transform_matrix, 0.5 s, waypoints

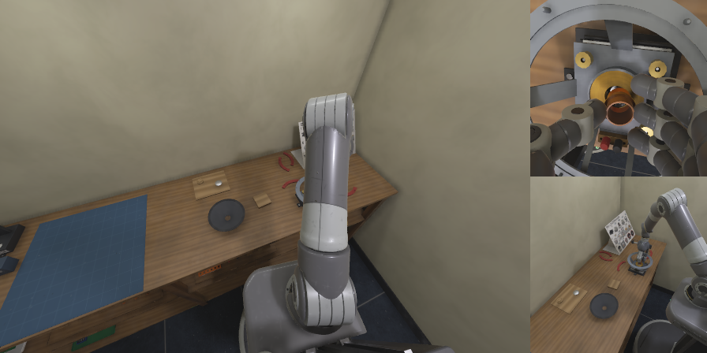R 520 -246 97, -3 17 -99, 20 -96 -17, 25, tips 0 -24 176, 30 20 178, 0 24 178, -30 21 178. Base. Camera 17 141 864, 64 -13 -75, -20 -98 0
matrix: 0.979 0.200 -0.032 0.520 0.202 -0.965 0.168 -0.246 0.003 -0.171 -0.985 0.097; gripper: 0.025; thumb: 0.000 -0.024 0.176; index: 0.030 0.020 0.178; middle: 0.000 0.024 0.178; ring: -0.030 0.021 0.178
base: 0.000 0.000 0.000

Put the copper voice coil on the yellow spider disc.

matrix: 0.977 0.207 -0.040 0.520 0.211 -0.965 0.156 -0.241 -0.007 -0.161 -0.987 0.097; gripper: 0.009; thumb: 0.000 -0.022 0.175; middle: 0.000 0.021 0.177
base: 0.000 0.000 -0.001
